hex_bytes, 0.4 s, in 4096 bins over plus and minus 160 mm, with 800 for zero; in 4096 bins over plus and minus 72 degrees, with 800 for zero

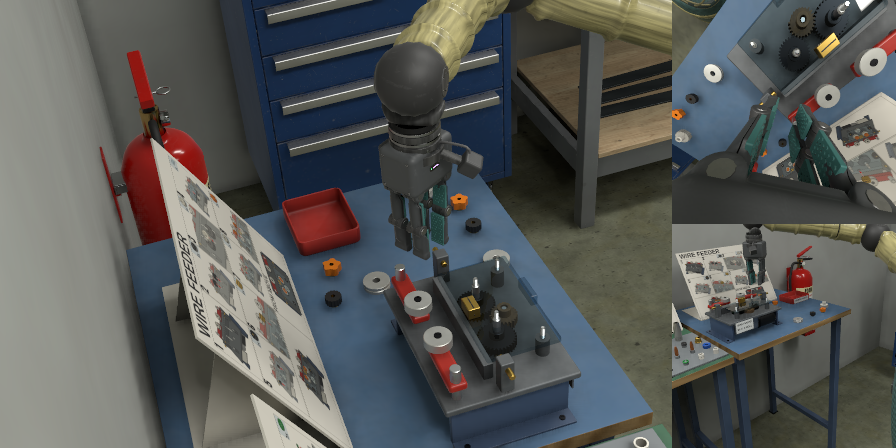R 20 839 1053, -1 100 -1, -67 -1 -74, 25. Camera 1009, -7 61 79, 99 11 0

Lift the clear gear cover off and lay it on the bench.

CFE671821804806A8BC5B
